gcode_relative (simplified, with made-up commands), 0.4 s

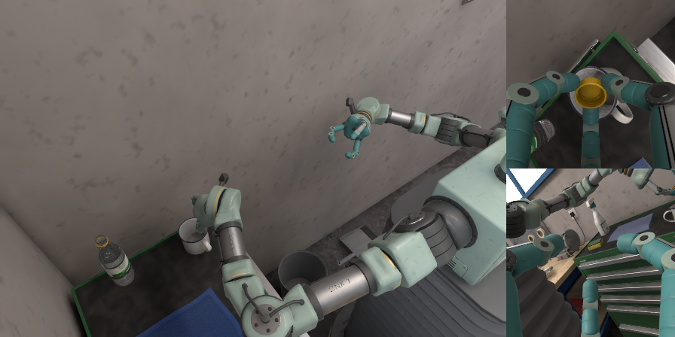R 443 42 199, -42 89 17, 39 35 -85, 59, tips 0 -37 146, 33 19 146, -33 19 146. L 504 517 148, 59 3 -81, -26 -94 -22, 26, tips 0 21 147, 18 -11 147, -19 -11 146. Camera -119 718 1041, 57 -34 -75, -56 -83 -4

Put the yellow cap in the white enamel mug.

T1 G91 G1 X0.0 Y0.0 Z0.0 A0.0 B0.0 C0.0 S59.9
T2 G91 G1 X0.0 Y19.4 Z-4.6 A2.1 B1.0 C3.6 S11.1
